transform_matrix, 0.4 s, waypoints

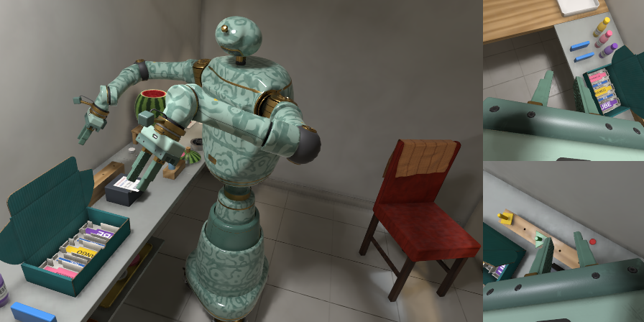R 566 -312 260, 56 -9 -82, -16 -99 0, 34. L 574 355 463, 61 8 -78, 14 -99 0, 34. Base. Camera 772 962 888, -54 -67 -50, -81 58 10
right matrix: 0.814 -0.156 0.559 0.566 -0.128 -0.988 -0.090 -0.312 0.566 0.001 -0.824 0.260; gripper: 0.034
left matrix: 0.777 0.136 0.614 0.574 0.107 -0.991 0.083 0.355 0.620 0.001 -0.785 0.463; gripper: 0.034
base: 0.000 0.000 0.000

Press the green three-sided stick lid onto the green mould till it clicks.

right matrix: 0.771 0.323 0.549 0.609 0.264 -0.947 0.186 -0.225 0.580 0.001 -0.815 0.150
left matrix: 0.777 0.136 0.615 0.574 0.107 -0.991 0.083 0.356 0.620 0.002 -0.784 0.463
